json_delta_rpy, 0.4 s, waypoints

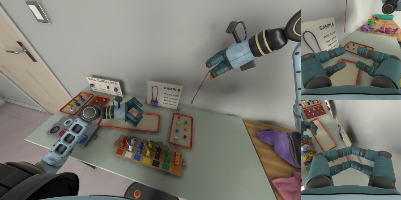R 532 -114 322, 39 57 -72, 86 -50 8, 0, tips 19 -3 110, 19 6 111, -19 5 110, -19 -5 110. L 411 111 141, 39 -91 -17, -92 -39 0, 21, tips 19 19 109, 19 -19 109, -19 -19 109, -19 19 109. Base. Camera 130 18 512, 69 16 -71, 22 -97 0

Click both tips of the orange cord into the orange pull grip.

{"right": {"position": {"x": -33.3, "y": 78.0, "z": 9.1}, "rotation": {"roll": 5.3, "pitch": -0.5, "yaw": -5.2}, "thumb": {"thumb_x": 0.0, "thumb_y": 14.2, "thumb_z": -13.4}, "index": {"index_x": 0.0, "index_y": -21.4, "index_z": -22.2}, "middle": {"middle_x": 0.0, "middle_y": -19.2, "middle_z": -20.0}, "ring": {"ring_x": 0.0, "ring_y": 18.9, "ring_z": -20.0}}, "left": {"position": {"x": 30.8, "y": -43.3, "z": -9.0}, "rotation": {"roll": -5.0, "pitch": -1.9, "yaw": -2.3}, "thumb": {"thumb_x": 0.0, "thumb_y": -0.7, "thumb_z": -0.1}, "index": {"index_x": 0.0, "index_y": 0.8, "index_z": -0.2}, "middle": {"middle_x": 0.0, "middle_y": 0.2, "middle_z": -0.1}, "ring": {"ring_x": 0.0, "ring_y": -0.1, "ring_z": 0.1}}, "base": {"forward": 0.1, "left": 0.0, "turn_left": 0.0}}
